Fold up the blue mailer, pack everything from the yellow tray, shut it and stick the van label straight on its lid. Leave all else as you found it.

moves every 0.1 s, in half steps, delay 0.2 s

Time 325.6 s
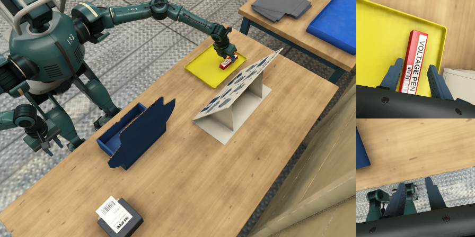C559 R390742358511599491436500423035e311692346 L576768507542590512570477433046e483704525

hold
L500500500500500500494
hold
L500500500500500500494
hold
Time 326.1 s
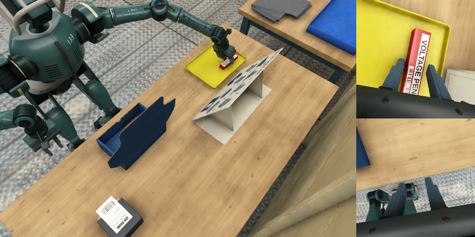C559 R390742358511599491436500423035e311692346 L576770507542590512570476433040e483706525

L500500500500500500494
hold
L500500500500500500494
hold
L500500500500500500494
hold
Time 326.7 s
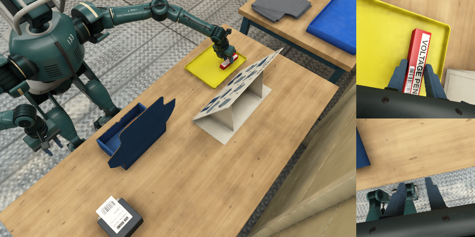C559 R390742358511599491436500423035e311692346 L576770507542590512570476433031e483706525

hold
L498456500500502500500
L493412495500506500500e491456519
L476394482502514500500
L457410465504522501500
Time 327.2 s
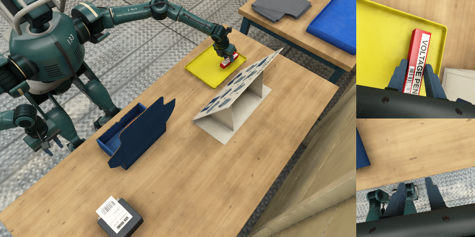C559 R390742358511599491436500423035e311692346 L576764507542590511569476432031e483705525

L437440450506524501500
L422462438506524501500
L413484432506526501500
L411494430504526503500
L409500430504526503500
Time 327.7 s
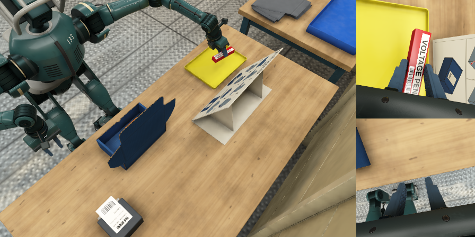C559 R390742358511599491436500423035e311692346 L561746495544590507555479419031e478695536

L410500428504526503500
L410502428504526501500
L410502426504526501500
L410502428504526503500
L410502428504526503500e507488479
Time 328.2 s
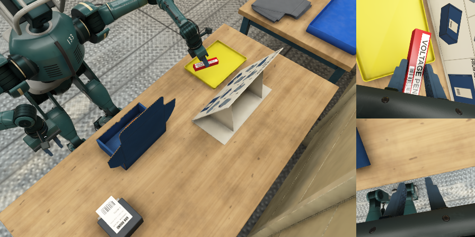C559 R390742358511599491436500423035e311692346 L538746477545589500534482408031e475696542

L410502428504526503500e508480475
L410500428504526501500e509476467
L410500428504526501500
L412502428506526501500
L414500427506526503500
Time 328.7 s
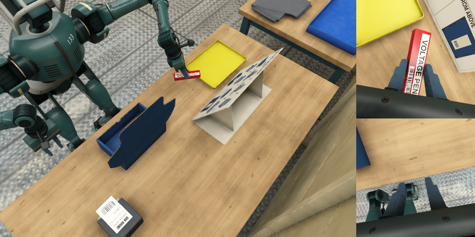C559 R390742358511599491436500423035e311692346 L515746459543590493512486402031e477692537

L414500423504526503500
L419500419504526501500e511472427
L422500416504526501500e506468416
L428498410504526501500e503472411
L431498409504526503500e499480409
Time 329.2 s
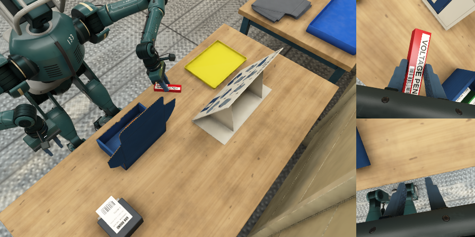C559 R390742358511599491436500423035e311692346 L493746439541591488489491401031e480687521

L435498407504526501500e494484406
L435496405502526500500e488488405
L437496404502526500500e484492405
L437496404504526501500e478496404
L439498404504526501500e472500405
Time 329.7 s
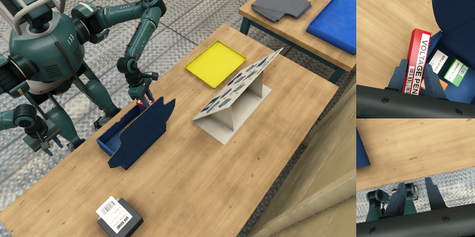C559 R390742358511599491436500423035e311692346 L476745415536591482467495406031e480681497

L439498404504526501500e467504410
L439496404502526500500e463506412
L437496404502526500500e458510415
L437498404502524500500e452512416
L443498411502520500500e449512424
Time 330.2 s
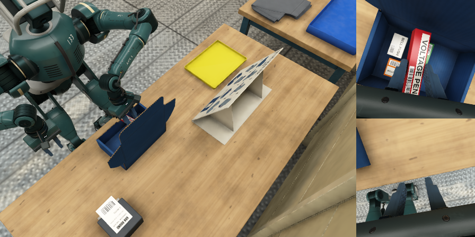C559 R390742358511599491436500423035e311692346 L460745390531592478446498416031e472681472

L464498444502512500500e467510453
hold
hold
L502500500498500500500
L500500500
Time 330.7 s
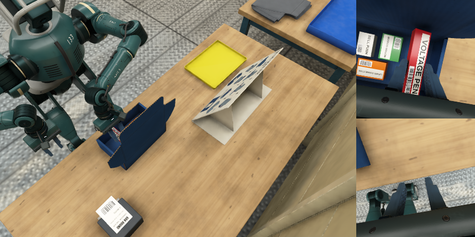C559 R390742358511599491436500423035e311692346 L451744375528593476436500423031e462684457

hold
L500506500
L498538500
L496576501
L496598501
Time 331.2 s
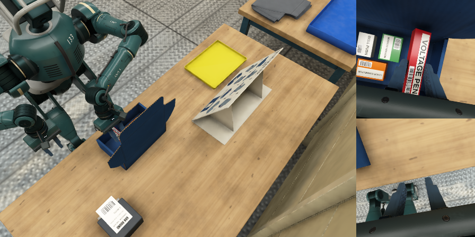C559 R390742358511599491436500423035e311692346 L451745375529593476436499423031e463684457

L496596501e500542484
L498574502
L500548502500500500510
L500524500500500500508
hold
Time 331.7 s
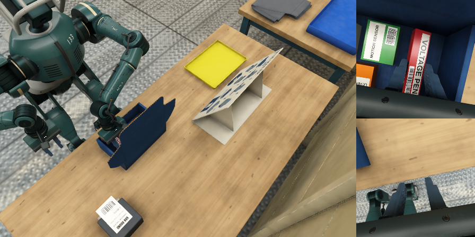C559 R390742358511599491436500423035e311692346 L450767375529593476436500423031e464694454

hold
hold
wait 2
R520492491505512493500 L500454500
R537486481510526485500 L500410500
R546482477513532484500 L502388500e495442518
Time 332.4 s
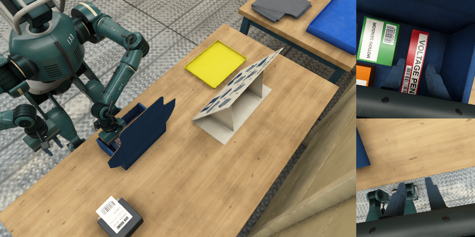C559 R390742358511599491436500424035e311692346 L450768375529593476436500423039e464696453

R546484477513532484525 L503398505500498502521e494446515
R548482477511532481500 L512410516493490505500
R546482478511532481500 L522426532486480510500
R546482478511532481500 L533450551484472514500
R546482477511530481500 L543470563482470515500
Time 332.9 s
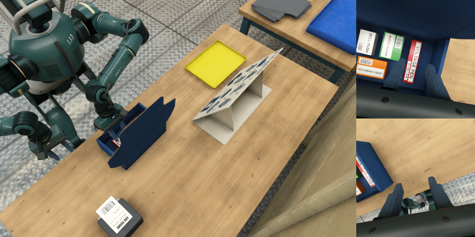C559 R402737352525597497418519446051e314691345 L451743377528592474440495420039e464684459

R548482477511530481500 L546486570482470515500e549494594
R548480477513532482500 L548494572482472515500e544500598
R546480477513532482500 L548498572482472513500e538508597
R546482475511532481500 L548500572482470513500e534514600
R546482475511530481500 L548500572482470515500e527518601
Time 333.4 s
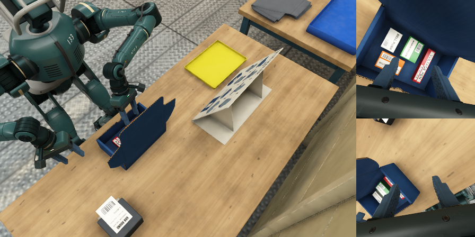C559 R414732346539592498411537473060e318690344 L462737394523591465464474410060e475681480

R544480474511530481500 L550500572482472515500e521522604
R544480476511532481500 L550500572482472515500e513526605
R546482477511532481500 L550498574482470515500e505528604
R546482475513532482500 L550498572482470513500
R546480475513530482500 L554496569482470513500
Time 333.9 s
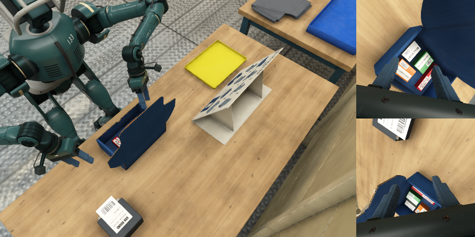C559 R426727340552585494415553503060e322689344 L475736413522586455493455411060e482686507

R544480474511530481500e522488501 L562492558482472515500
R544480474511532481500 L570484545482472515500
R544480474511532481500 L576474521482470513500
R547482473511530483500 L577466497482470513500
R553478467510526485500 L575462471482472515500e505490482
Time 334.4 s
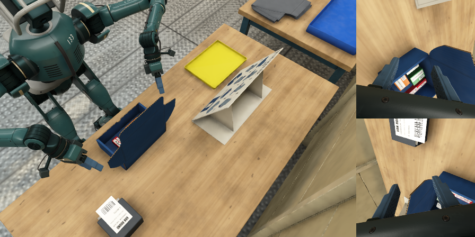C559 R438722333563577487430563532060e328687344 L490734428524581446522442422060e480694531

R555476468508520489500 L569462456480472515500
R537484479503510492500 L563460445480470513500
R513496492 L559460442482470513500
L558458436484476512500
R498500500500500500500 L556462440487482508500e507482438
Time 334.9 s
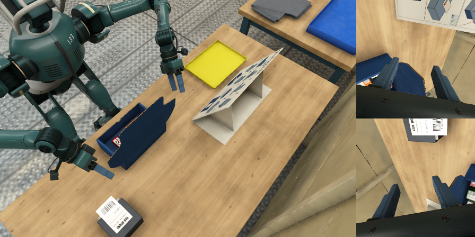C559 R450717327567571480443567547060e338685344 L509724419529574440548434442060e481693527

L536476461
L514488486498496500500
hold
hold
hold
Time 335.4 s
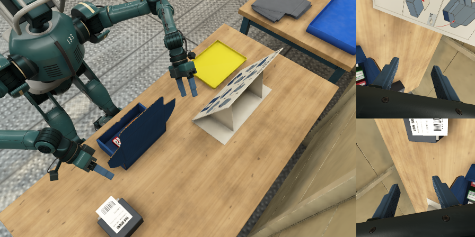C559 R449717326567571480443567547060e338685344 L518718409532572438558434453060e483690515

hold
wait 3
R512534514 L486534488
R522562528 L475562476
R519554533 L471554477500500500500
R506518529 L471518490
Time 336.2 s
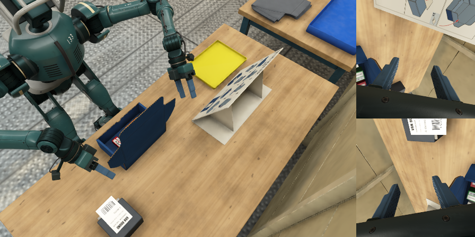C559 R451721328567571480443567547060e339685344 L516722408532572438558433453060e483691515

R492498529 L469498503
R486498528500498500500 L471498508
R485498534e483488504 L466498509
R484496540 L458498508
R487496549 L451498505e496492512
